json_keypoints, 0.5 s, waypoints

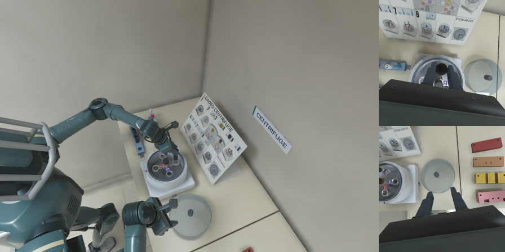R 409 -263 250, 50 0 -87, -1 -100 0, 43. L 579 7 217, 48 -12 -87, -25 -97 0, 27. Base. Camera 300 -518 1050, 37 55 -75, 85 -52 3
{"right": {"points": [349.4, -262.7, 354.0, 409.6, -231.4, 250.1, 409.1, -294.4, 249.9]}, "left": {"points": [521.2, 21.5, 321.3, 572.8, -16.3, 217.0, 584.6, 29.5, 217.0]}, "base": [0.0, 0.0, 0.000]}

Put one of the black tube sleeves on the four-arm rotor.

{"right": {"points": [349.4, -262.8, 353.9, 409.5, -231.5, 250.0, 409.1, -294.4, 249.9]}, "left": {"points": [521.5, 19.0, 315.2, 576.4, -5.8, 210.9, 581.4, 13.7, 210.9]}, "base": [0.2, 0.0, 0.000]}
